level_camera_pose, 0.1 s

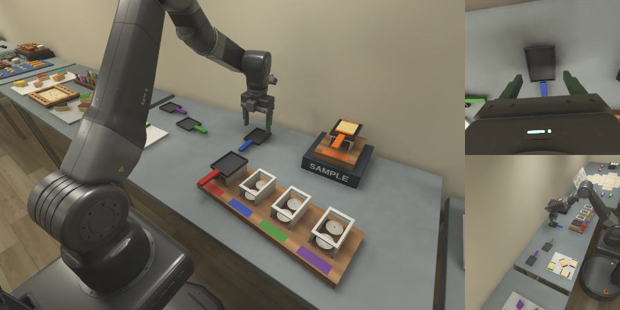R 66 450 731, 0 100 -1, 78 0 -62, 85. Base. Camera 512, -3 62 78, 100 5 0
R517612433500600499578500438085 B500500500

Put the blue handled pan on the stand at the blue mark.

R517616434500600500578500438085
